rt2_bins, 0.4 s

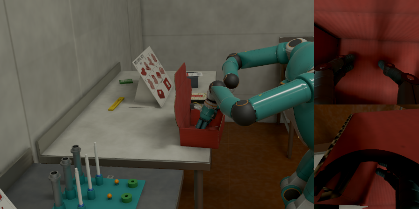R 506 -60 829, 50 -6 -86, 11 99 -1, 34, tips 0 -22 145, 12 32 147, -12 27 146. L 539 97 822, 38 3 -92, -8 -99 -7, 50, tips 0 33 145, 12 -33 146, -12 -36 147. Base. Camera 436 1627 1548, 17 -92 -35, -99 -16 -5

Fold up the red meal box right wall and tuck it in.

0 129 125 130 128 111 130 255 128 146 120 128 113 124 128 112 123 128 128 128 128 128 128 137 128 128 128 128 128 128 128 130 128 128 128 128
